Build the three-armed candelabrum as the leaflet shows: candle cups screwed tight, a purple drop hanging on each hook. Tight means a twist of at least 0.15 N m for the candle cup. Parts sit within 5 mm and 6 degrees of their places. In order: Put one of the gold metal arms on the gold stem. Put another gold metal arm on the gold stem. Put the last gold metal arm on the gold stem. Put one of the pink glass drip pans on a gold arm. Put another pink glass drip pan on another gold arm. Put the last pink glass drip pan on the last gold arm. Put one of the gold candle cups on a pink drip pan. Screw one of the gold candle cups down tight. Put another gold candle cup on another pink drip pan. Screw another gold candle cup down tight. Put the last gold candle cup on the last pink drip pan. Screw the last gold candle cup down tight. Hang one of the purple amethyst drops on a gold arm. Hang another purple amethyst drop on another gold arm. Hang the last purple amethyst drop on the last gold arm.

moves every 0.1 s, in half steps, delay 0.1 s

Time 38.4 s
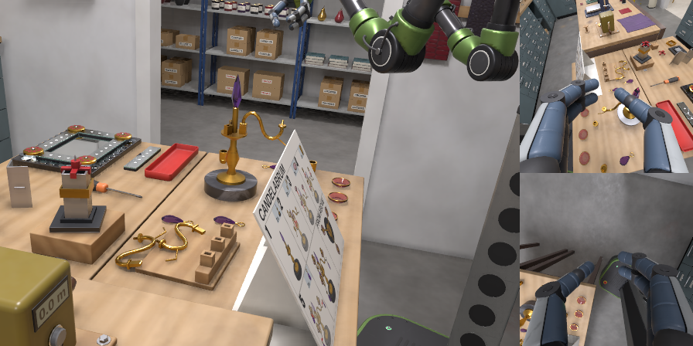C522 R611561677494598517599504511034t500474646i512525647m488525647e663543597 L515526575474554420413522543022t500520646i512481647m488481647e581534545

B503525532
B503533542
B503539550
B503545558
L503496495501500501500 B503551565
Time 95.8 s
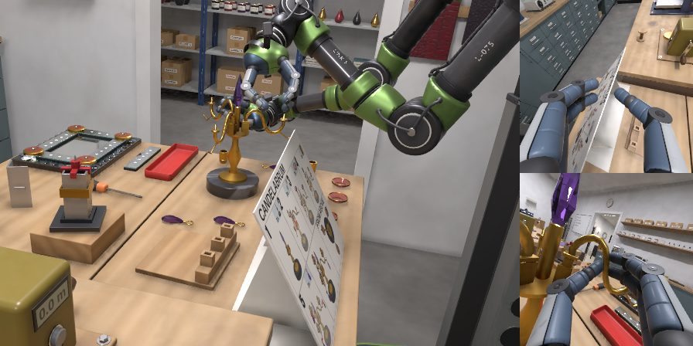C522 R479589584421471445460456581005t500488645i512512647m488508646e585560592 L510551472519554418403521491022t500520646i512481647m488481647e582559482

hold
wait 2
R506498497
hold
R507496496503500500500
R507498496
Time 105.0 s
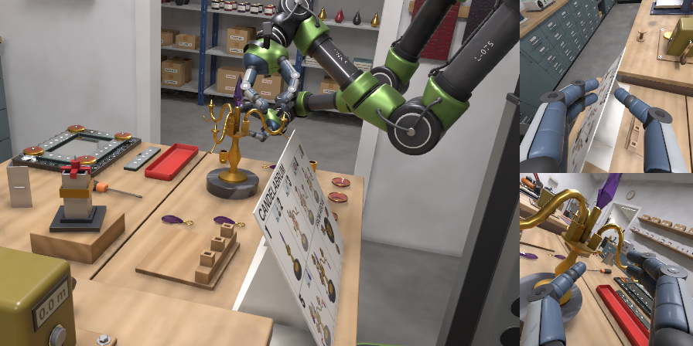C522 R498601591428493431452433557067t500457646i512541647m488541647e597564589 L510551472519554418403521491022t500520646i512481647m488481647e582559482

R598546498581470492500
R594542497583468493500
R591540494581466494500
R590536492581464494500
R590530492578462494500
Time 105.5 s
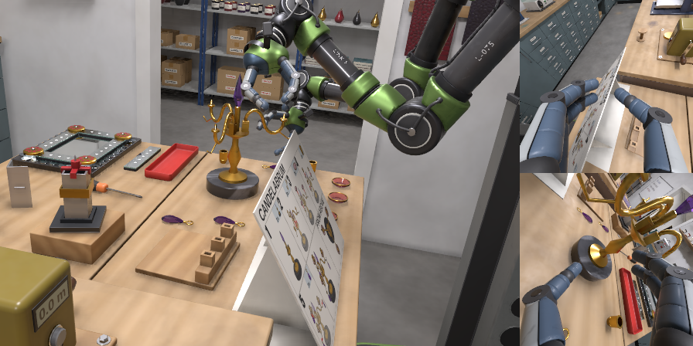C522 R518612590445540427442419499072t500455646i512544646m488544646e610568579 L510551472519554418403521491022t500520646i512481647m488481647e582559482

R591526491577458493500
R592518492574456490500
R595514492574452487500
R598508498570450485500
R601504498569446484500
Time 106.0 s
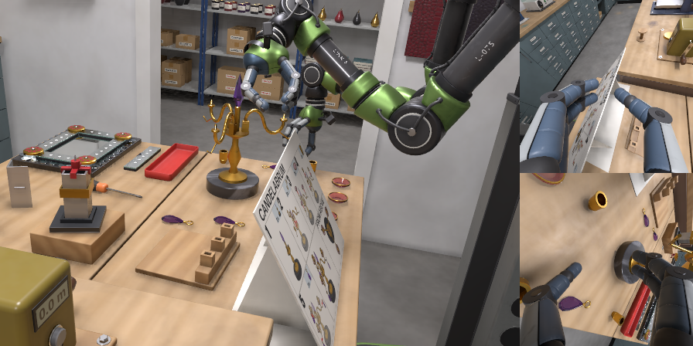C522 R540619590472582450449443436072t500455646i512544646m488544646e625569570 L510551472519554418403521491022t500520646i512481647m488481647e582559482

R603500501565444485500
R606500501563442484500
R609504502560440486500
R606512501557440486500
R586528503546450491500
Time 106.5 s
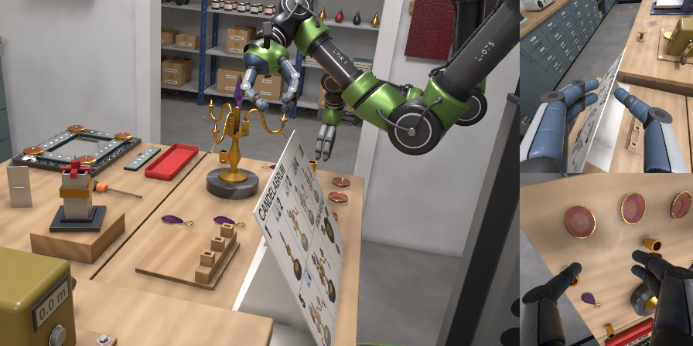C522 R560620591494598481476481405072t500455646i512544646m488544646e647565568 L510551472519554418403521491022t500520646i512481647m488481647e582559482

R562542503533464495500
R535536503517480498500
hold
hold
hold
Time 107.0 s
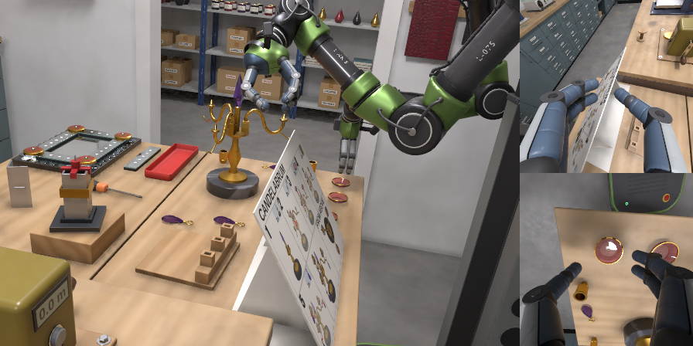C522 R571626592500600500496500400072t500455646i512544646m488544646e656562571 L510551472519554418403521491022t500520646i512481647m488481647e582559482

hold
hold
R502514496
R502530493
R502546493503500500500
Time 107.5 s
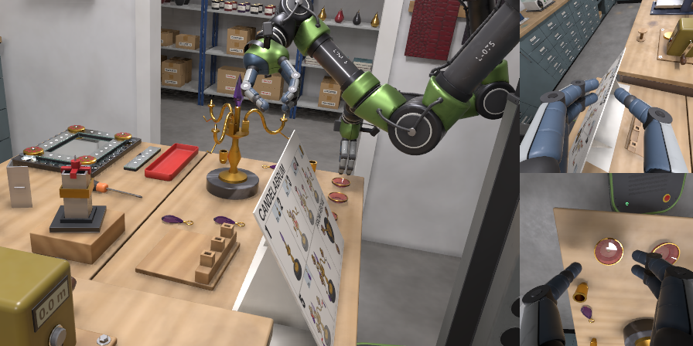C522 R571628591500600500496500400072t500455646i512544646m488544646e656562571 L510551472519554418403521491022t500520646i512481647m488481647e582559482

R503552495
R504548496
R503542497
R501530499
R501520499
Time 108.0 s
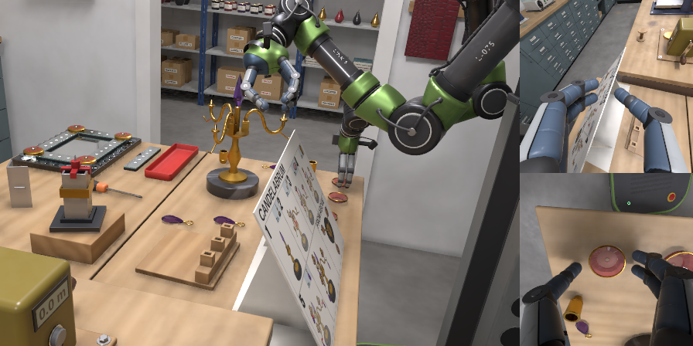C522 R571637591500600501496501400072t500455646i512544646m488544646e654562572 L510551472519554418403521491022t500520646i512481647m488481647e582559482

hold
hold
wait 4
R501500501
hold
hold
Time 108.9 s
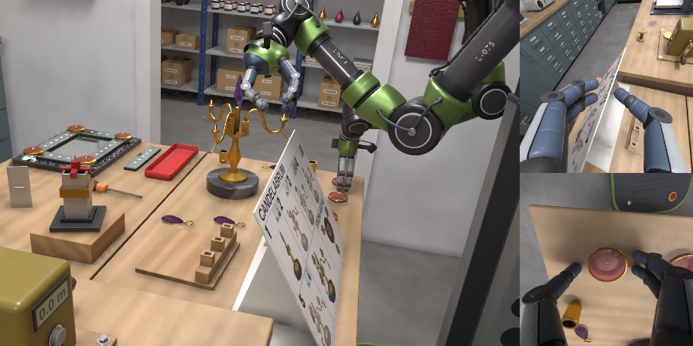C522 R571639591500600501496501400072t500455646i512544646m488544646e654562572 L510551472519554418403521491022t500520646i512481647m488481647e582559482

hold
Rt500504500i500496500m500496500
Rt500505500i500495500m500495500
Ri500495500m500495500
Rt500505500i500495500m500495500
Rt500505500i500495500m500495500
Rt500505500i500495500m500495500
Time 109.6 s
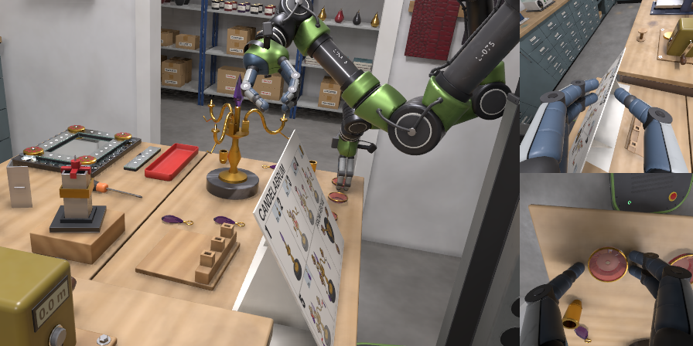C522 R571639591500600501496501400059t500462646i512538646m488538647e654562572 L510551472519554418403521491022t500520646i512481647m488481647e582559482

Rt500505500i500495500m500495500
Rt500505500i500495500m500495500
Rt500502500i500495500m500495500
Rt500503499i500499500m500499500
Rt500506498i500497499m500496499
Rt500508498i500496499
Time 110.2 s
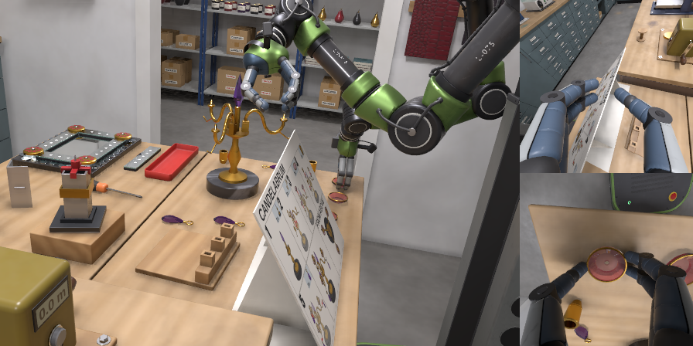C522 R571639591500600501496501400052t500465646i512534647m488534647e654562572 L510551472519554418403521491022t500520646i512481647m488481647e582559482

Ri500495499m500495499
Ri500494499m500494499
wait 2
R500482497 L509498486503496503500
R496462493500498503500 L515496475507494507500
R486428478500492506500 L525494456509490510500
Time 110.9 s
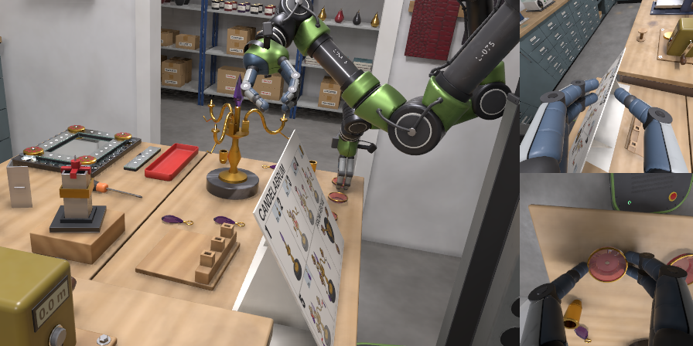C522 R571638591500600501496501400051t500466645i512534646m488534646e655562572 L510551471519555419403521491022t500520646i512481647m488481647e583560481

R472406460499486511500 L531492445514488512500
R450400435500476518500 L536492438514488512500
R432410416501470526500 L537492437514488512500
R416422401501464528500 L536492438512486511500
R408430395500464530500 L535492437509486510500
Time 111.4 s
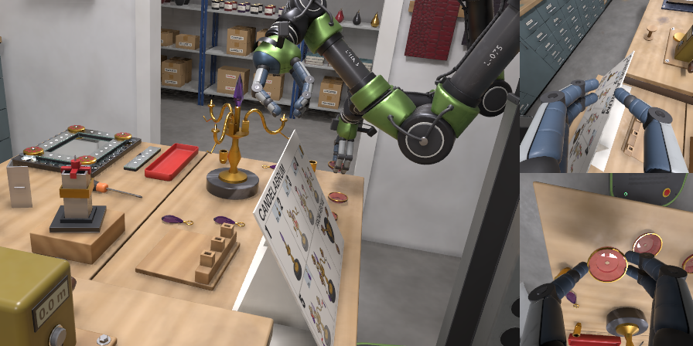C522 R560618578486599501512502401051t500466645i512534646m488534646e653562580 L517550458521565427402513484022t500520646i512481647m488481647e587562475

R402432397500468527500 L535492437508484509500
R399432403500472524500 L535492437505484509500
R393428411500478518500 L537492437505484509500
R388426418499482514500 L536492438504484507500
R385422426498488507500 L536492438503484506500
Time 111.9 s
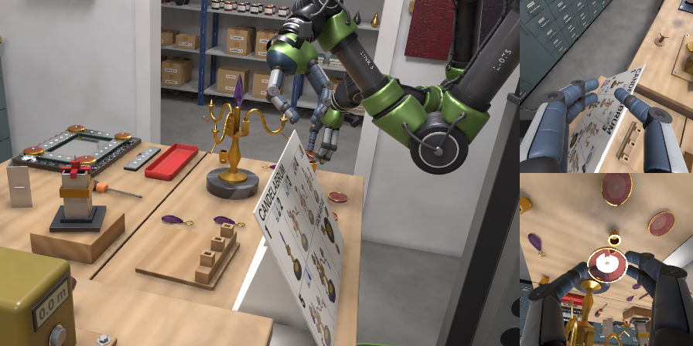C522 R540605559472596498530506405051t500466645i512534646m488534646e635567580 L524549447524569432404508474022t500520646i512481647m488481647e591564470

R383422433499490501500 L536492438500484506500
R377422438500490497500 L536492438498484504500
R373426442502486493500 L536492438497482503500
R368428443503482489500 L534492440496482501500
R366430446506478486500 L534492440494482500500
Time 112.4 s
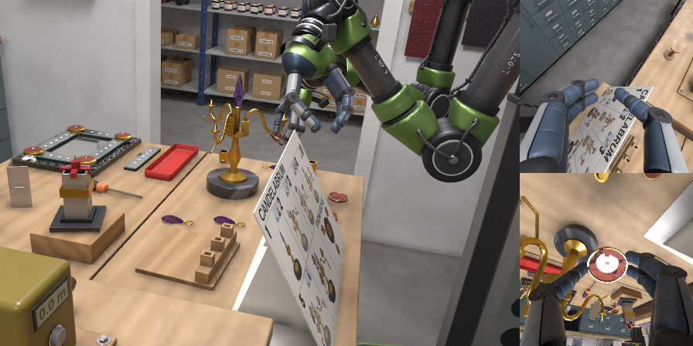C522 R514590546473596495538506408051t500466645i512534646m488534646e605567565 L531547434530570436407505463022t500520646i512481647m488481647e594565465

R364432447510476481500 L536494441493482498500
R362436452510474478500 L536492441492482497500
R359440454511470474500 L536492441492482497500
R363446459511466474500 L534492442490482498500
R388462474510468475500 L530494449492484500500
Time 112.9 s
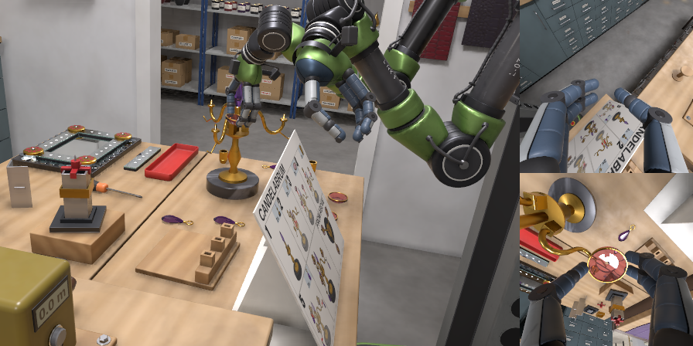C522 R482576534492600499558504419051t500466645i512534646m488534646e571552551 L538546420540566437414504449022t500520646i512481647m488481647e596566462

R421480490507474481500 L525496462493486498500
R460494501503484489500 L515496478
R486500505
L506496500
hold
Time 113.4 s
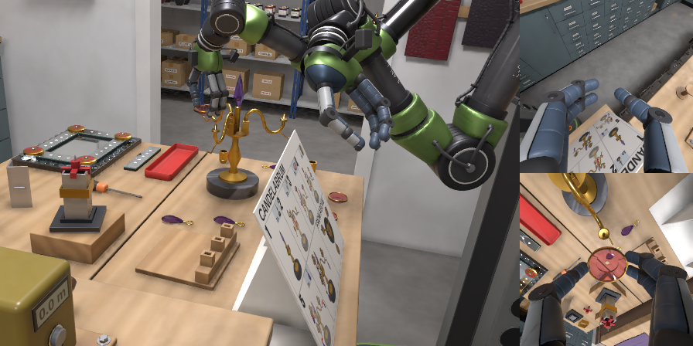C522 R471574533501600502568501426051t500466645i512534646m488534646e560543549 L541546414545564438417503444022t500520646i512481647m488481647e596566461

hold
hold
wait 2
L503498503
R503498503 L503498506
hold
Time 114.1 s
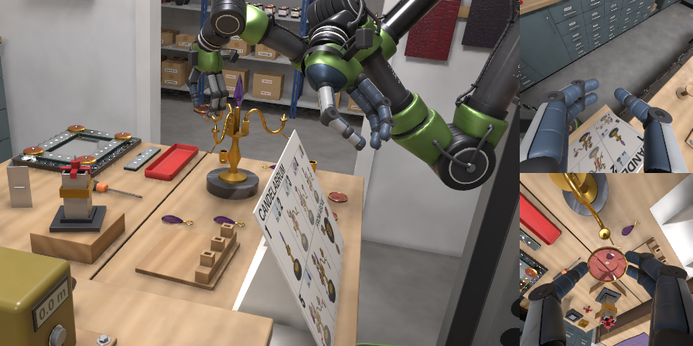C522 R471574533501600502568501426051t500466645i512534646m488534646e560544549 L541546415545564438417503444022t500520646i512481647m488481647e596566461

hold
hold
hold
R511504509501500499500
R519510518
R530518530
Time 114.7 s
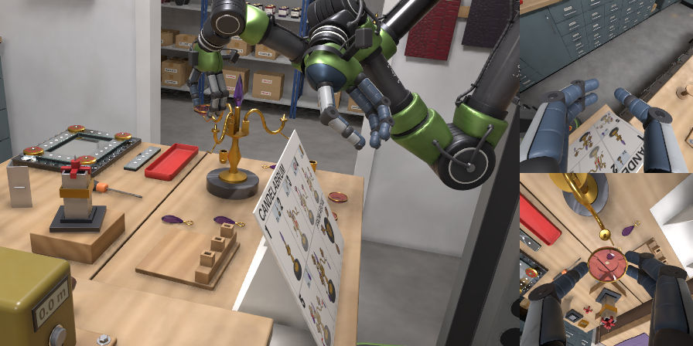C522 R473575534501600503568501426051t500466645i512534646m488534646e561544549 L541546415545564438417503444022t500520646i512481647m488481647e596566461

R534522534501500499500
R531524531503500497500
R523524522
R512518511
R507514505
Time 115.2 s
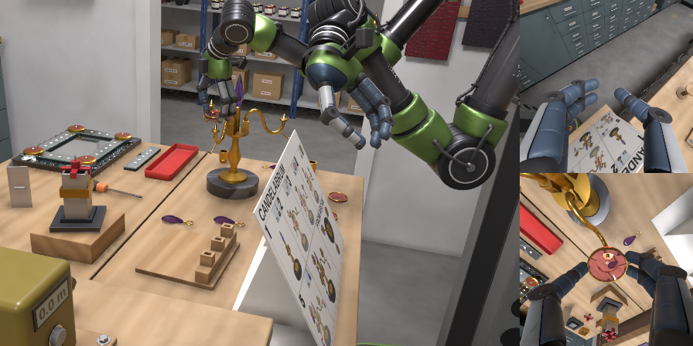C522 R478580539503600504568501426051t500466645i512534646m488534646e566549552 L541546415544564438417503444022t500520646i512481647m488481647e596566461

hold
hold
R501500501
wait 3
R503500500
R503502500499500501500
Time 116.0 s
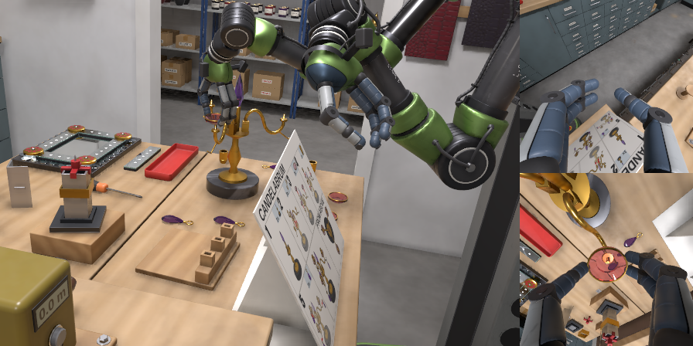C522 R477581539503600504568501426051t500466645i512534646m488534646e566549553 L541546415544564438417503444022t500520646i512481647m488481647e596566461

R504506502
R504508502
R503510503
R503510503
R503512503
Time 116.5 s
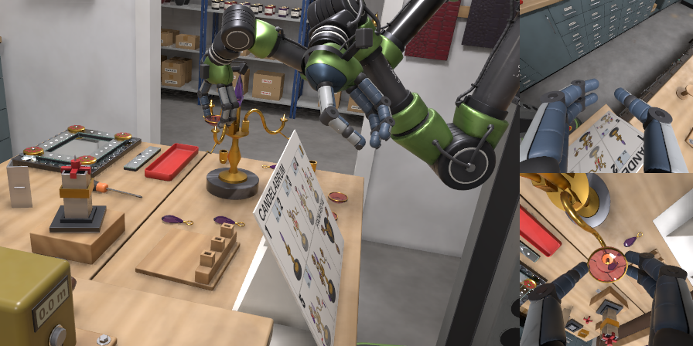C522 R478582539502600503568501426051t500466645i512534646m488534646e567550553 L541546415544564438417503444022t500520646i512481647m488481647e596566461

R503512503
R503512503
R504510502
R504508502
hold
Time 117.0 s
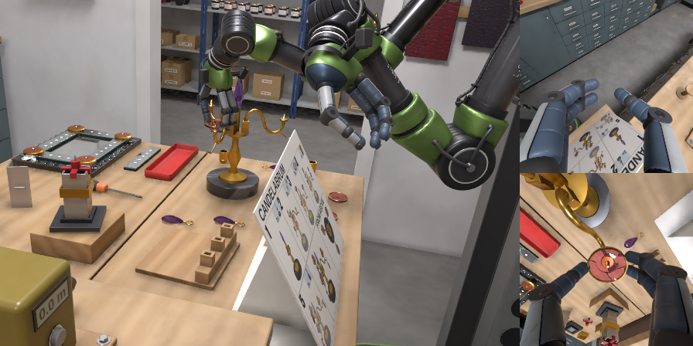C522 R478585539502600503568501426051t500467645i512534646m488534646e568551553 L541546415544564438417503444022t500520646i512481647m488481647e596566461

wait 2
Rt500503500i500497500m500497500
Rt500501500i500500501m500499500
Rt500498500i500502500m500502500
Rt500497500i500503500m500503500
Rt500496500i500504500m500504500
R501498501t500495500i500504500m500505500
Rm500503500
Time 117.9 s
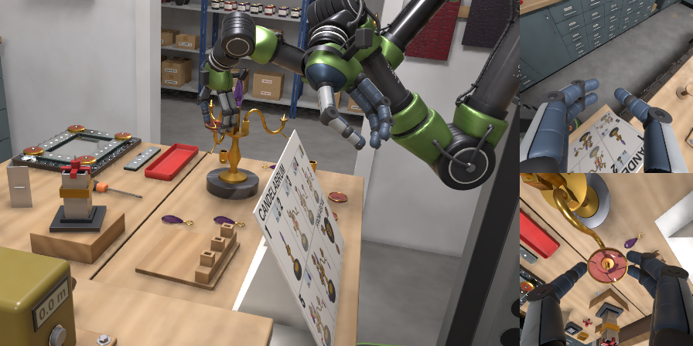C522 R478585540502600503568501426059t500462645i512538647m488538647e568551553 L541546415544564438417503444022t500520646i512481647m488481647e596566461

Rt500497500
hold
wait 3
R501494501
R501486501
R501474501
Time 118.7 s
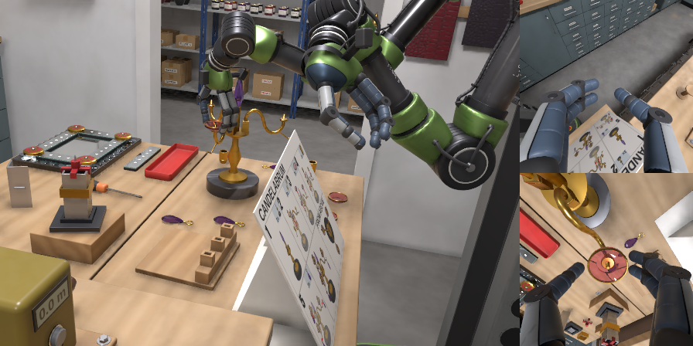C522 R478584539502600503568501426063t500459645i512539647m488540646e567550553 L541546415544564438417503444022t500520646i512481647m488481647e596566461

R503460503
R503450503
R503448503
R501458501
R501474501
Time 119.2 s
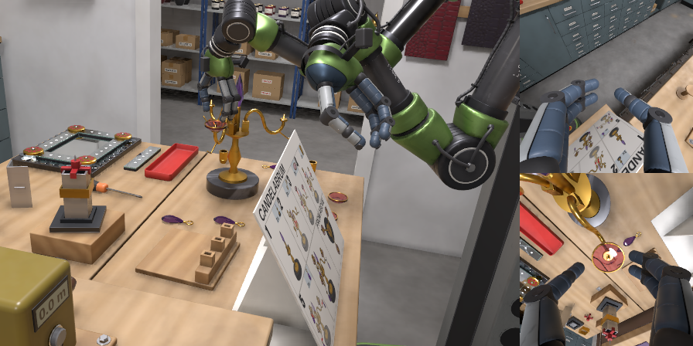C522 R478576540502600503568501426063t500459645i512539647m488540646e566549552 L541546415544564438417503444022t500520646i512481647m488481647e596566461

hold
hold
hold
R534504502497510511500t500496500i500504500m500504500
R569512505490522522500
R611526510485532535500t500496500i500504500m500504500
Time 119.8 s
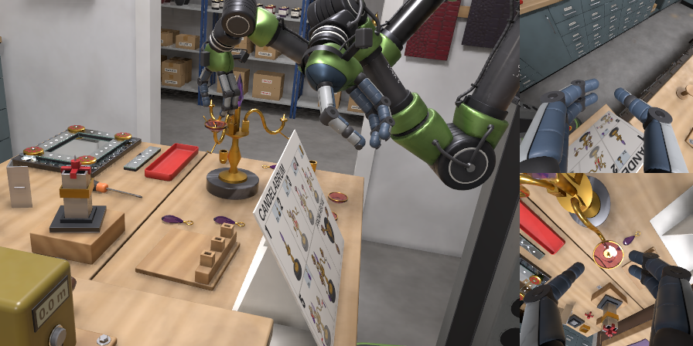C522 R479575540499600502566502425066t500458645i512541647m488541647e570552553 L541546415545564438417503444022t500520646i512481647m488481647e596566461

R635536516484536539500
R646550525485532535500
R646560530487526525500
R638572537492516515500
R631580541494510508500
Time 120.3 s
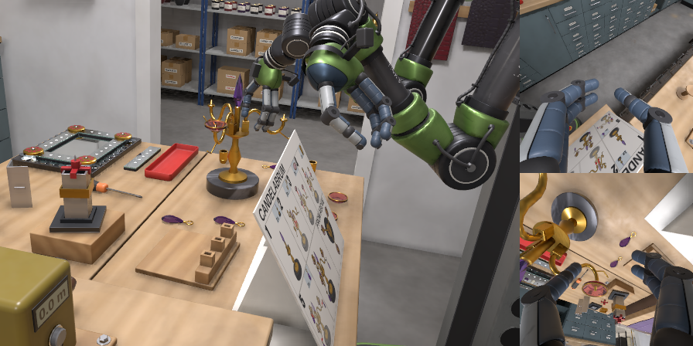C522 R507584543475597495546507411071t500455645i512544647m488544646e604567565 L542545415545564438417503444022t500520646i512481647m488481647e596566461

R628584547497508500500
R626584548499506496500
R629580548499508490500
R629578548499512484500 L503498500
R629574548501518477500
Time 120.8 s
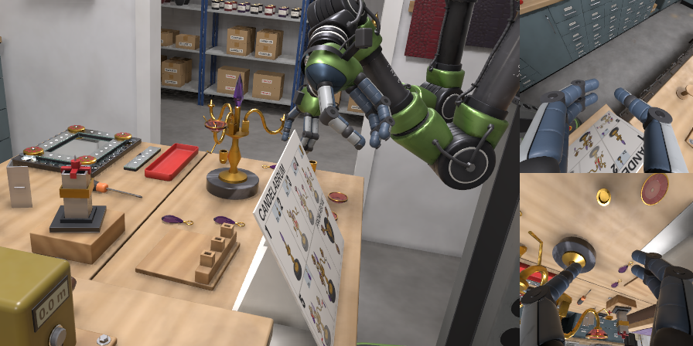C522 R533601553475597494541505409071t500455645i512544647m488544646e632568578 L541545415545564438417503444022t500520646i512481647m488481647e596566461

R629572548503522473500
R626576548504524469500
R619580543504524469500
R592580533504520475500
R560572522504514483500
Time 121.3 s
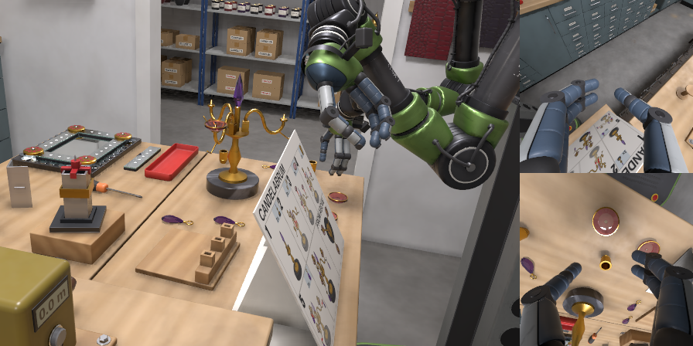C522 R560618563494600499526500404071t500455645i512544647m488544646e646564585 L541545415545564438417503444022t500520646i512481647m488481647e596566461

R529548511
R512524505
hold
R503500500499500499500
hold
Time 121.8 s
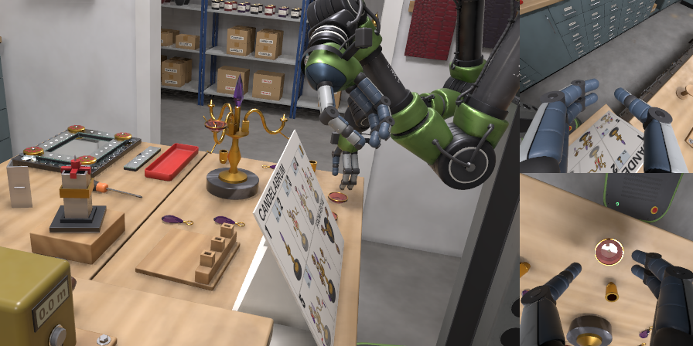C522 R565626565499600500522500402071t500455645i512544647m488544646e647564585 L541545415544564438417503444022t500520646i512481647m488481647e596566461

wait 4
R501500499
hold
R501500499
hold
hold
R500514497
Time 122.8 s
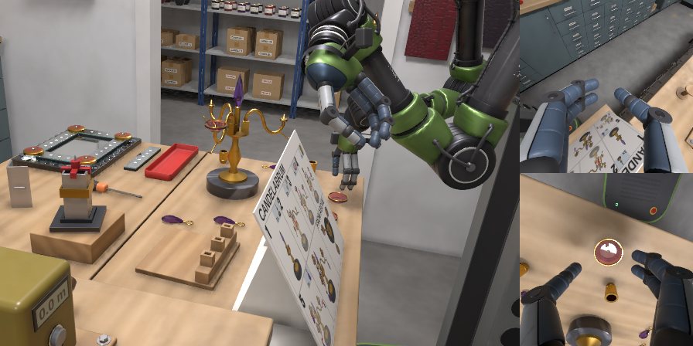C522 R565626564500600500522500402071t500455645i512544647m488544646e646564585 L541545415544564438417503444022t500520646i512481647m488481647e596566461

R499530496
R500544494
R500550494
R502548496
R501542499
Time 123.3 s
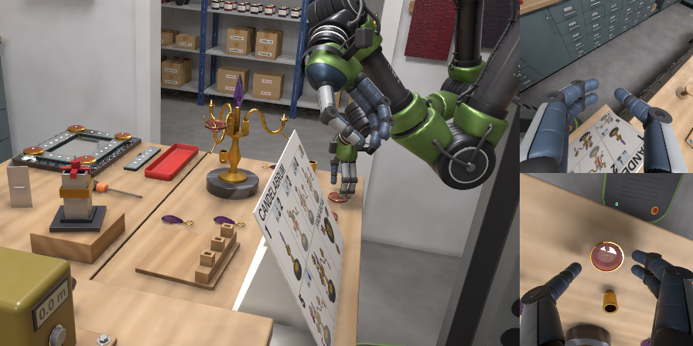C522 R565634563500600500522500402071t500455645i512544647m488544646e645565585 L541545415544564438417503444022t500520646i512481647m488481647e596566461

R501530501
R501518501
R500508500
hold
hold
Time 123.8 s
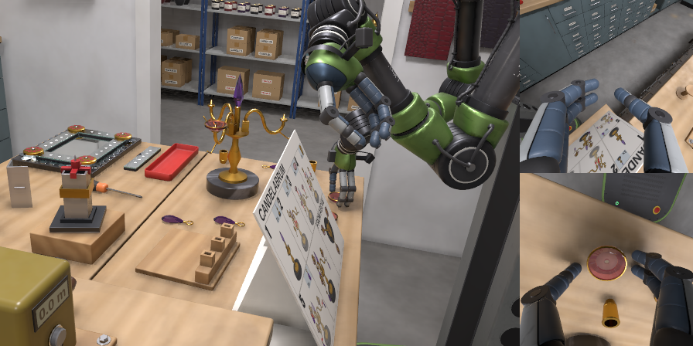C522 R565639563500600500522500402071t500455645i512544647m488544646e644565584 L541545415544564438417503444022t500520646i512481647m488481647e596566461

R503500500
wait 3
Rt500505500i500496500m500496500
Ri500495500m500495500
Rt500505500i500495500m500495500
Rt500505500i500495500m500495500
Rt500505500i500495500m500495500
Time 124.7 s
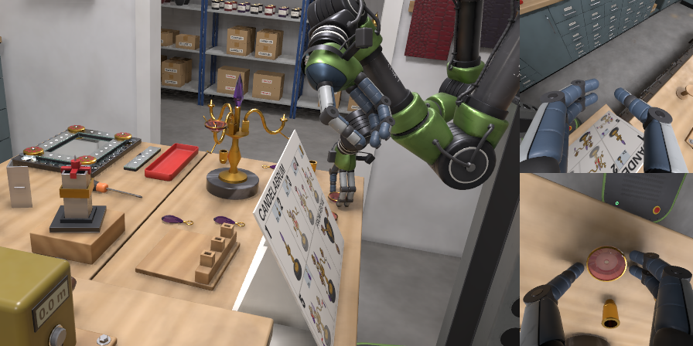C522 R565639563500600500522500402061t500460645i512539647m488539647e644565584 L541545415544564438417503444022t500520646i512481647m488481647e596566461

Rt500505500i500495500m500495500
Rt500505500i500495500m500495500
Rt500505500i500495500m500495500
Rt500499500i500499500m500495500
Rt500502500i500498500m500499500
Rt500506499i500496499m500497499
Rt500508499i500495499m500497499
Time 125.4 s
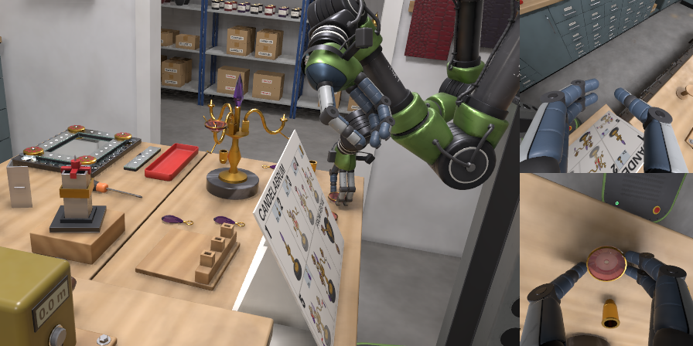C522 R565639563500600500522500402052t500465645i512534647m488534647e644565584 L541545415544564438417503444022t500520646i512481647m488481647e596566461

Rt500508499i500495499m500495499
Ri500494499
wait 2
R500482500501500501500
R497460500
R489422499500494506500
R477392499499488511500
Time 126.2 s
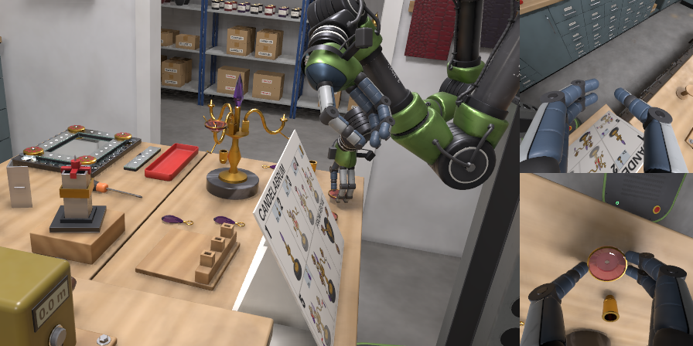C522 R563631563498600500523500403051t500466645i512534647m488534646e645564585 L541545415545564438417503444022t500520646i512481647m488481647e596566461

R455372498500476521500
R435366497501466528500
R421366496503462530500
R415364495503466527500
R414364494505474517500
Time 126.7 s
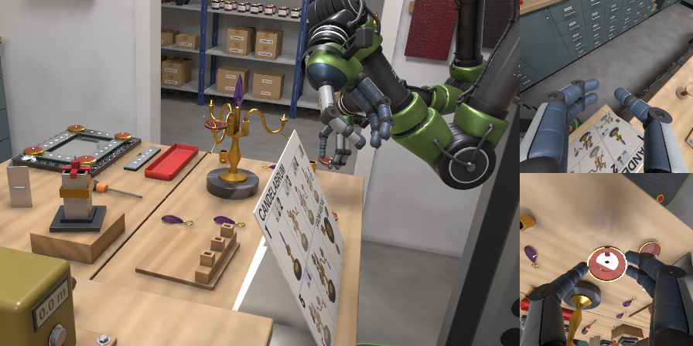C522 R550606563482598498542506410051t500466645i512534647m488534646e645564584 L541545415544564437417503444022t500520646i512481647m488481647e596566461

R412364495505480506500
R405370499506482495500
R394380504505480488500
R379396512505476482500
R374414519506472476500
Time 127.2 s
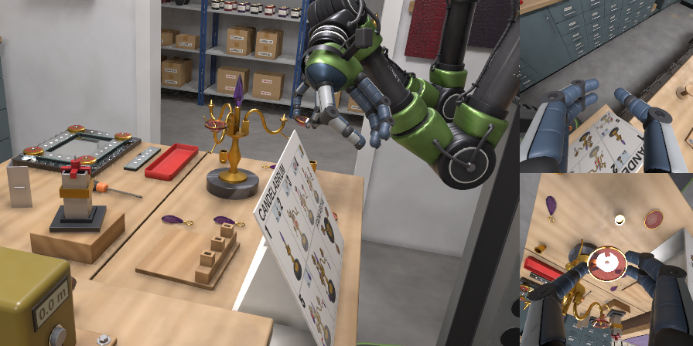C522 R526578563487599499558507419051t500466645i512534647m488534646e619569572 L541545415544564437417503444022t500520646i512481647m488481647e596566461

R398446530504474478500
R434476538502480482500
R471496531502488490500
hold
R501498507
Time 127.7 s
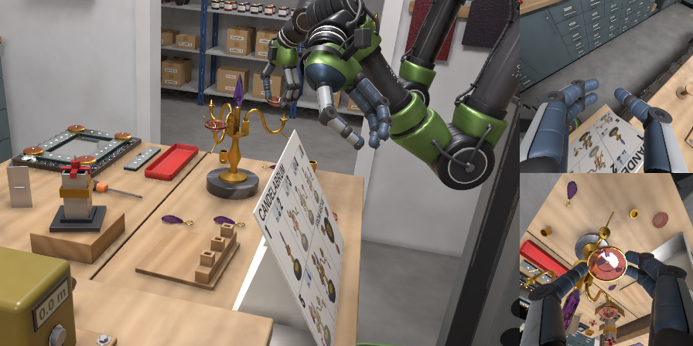C522 R515574568497600500567502426051t500466645i512534647m488534646e599566568 L541545415544564437417503444022t500520646i512481647m488481647e596566461

hold
hold
hold
R510506508
R519512515
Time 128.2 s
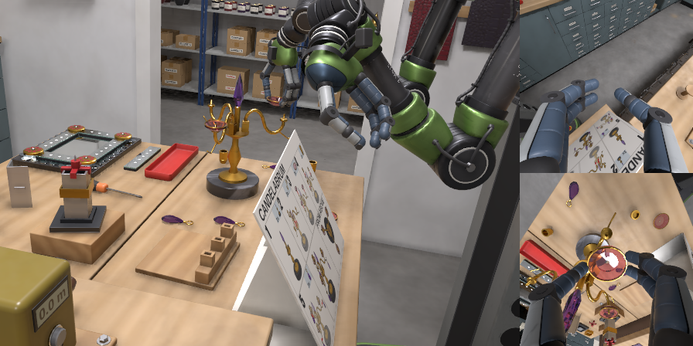C522 R515574569497600500567502426051t500466645i512534647m488534646e599566568 L541546415545564438417503444022t500520646i512481647m488481647e596566461

R533518524500500497500
R537522529500498497500
R531524526
R520526519500500497500
R511520509
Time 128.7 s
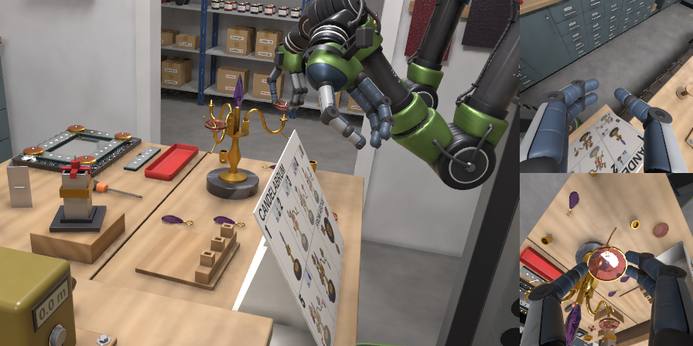C522 R521579574499600500568501426051t500466645i512534647m488534646e607568570 L541545415544564438417503444022t500520646i512481647m488481647e596566461

R505514503501500499500
R503508500
hold
hold
hold
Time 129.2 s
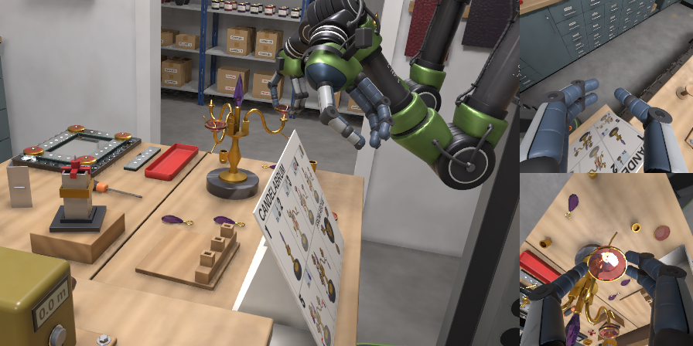C522 R521581574499600501568501426051t500466645i512534647m488534646e608568571 L541545415544564438417503444022t500520646i512481647m488481647e596566461

hold
R504500502
R504502502499500501500
R504506502
R504508502
R501510501
R501512501
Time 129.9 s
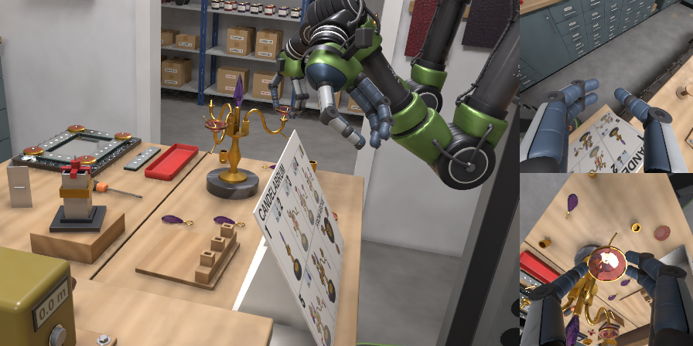C522 R522582574499600500568501426051t500466645i512534647m488534646e609568571 L541545415544564438417503444022t500520646i512481647m488481647e596566461

R501512501
R503512500
R503510500
R503510500
hold
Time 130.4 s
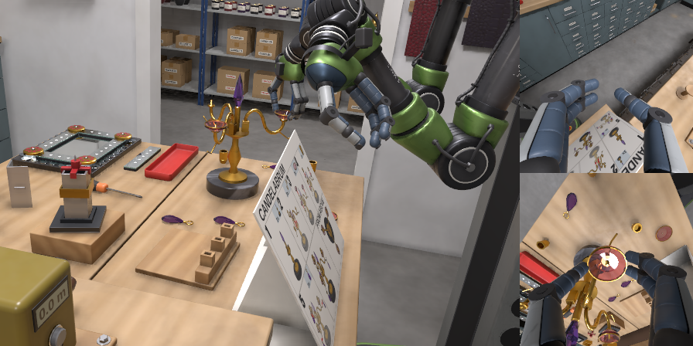C522 R521584574499600500568501426051t500466645i512534647m488534646e611568571 L541545415544564438417503444022t500520646i512481647m488481647e596566461

R501504501
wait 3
Rt500503500i500497500m500497500
Rt500501500i500500501m500499500
R503500500t500498500i500502500m500502500
Rt500497500i500503500m500503500
Rt500496500i500504500m500504500
Rt500495500i500504500m500505500
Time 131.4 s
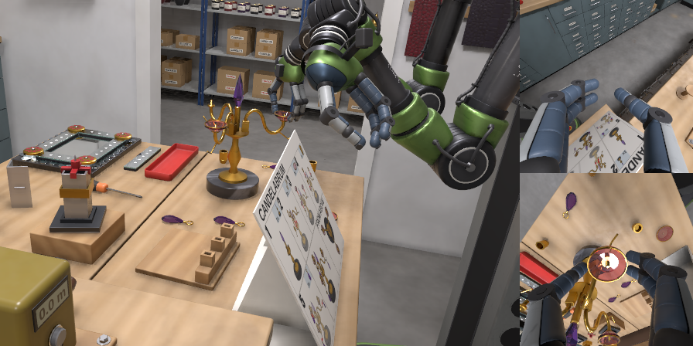C522 R521585574499600500568501426055t500464645i512536647m488536646e611568571 L541545415544564438417503444022t500520646i512481647m488481647e596566461

hold
Rt500497500m500502500
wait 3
R501498501
R501494501
R503488500
R503474500
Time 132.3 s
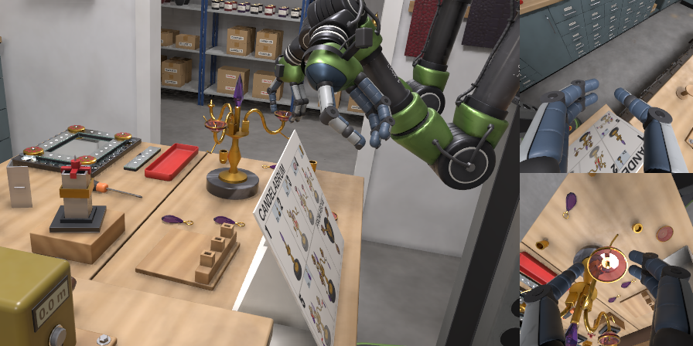C522 R521585574499600500568501426063t500459645i512540647m488540646e610568571 L541545415544564438417503444022t500520646i512481647m488481647e596566461

R503460500
R501450501
R501450501
R501460501
R503476500
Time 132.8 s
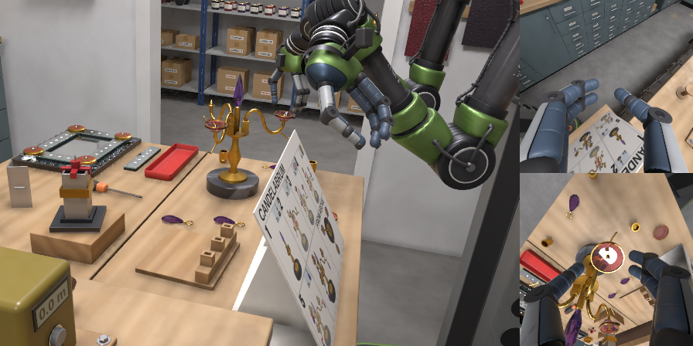C522 R521577575499600500568501426063t500459645i512540647m488540646e606568570 L541545415544564438417503444022t500520646i512481647m488481647e596566461

hold
hold
hold
R521498476500504506500t500496500i500504500m500504500
R541500450498508513500
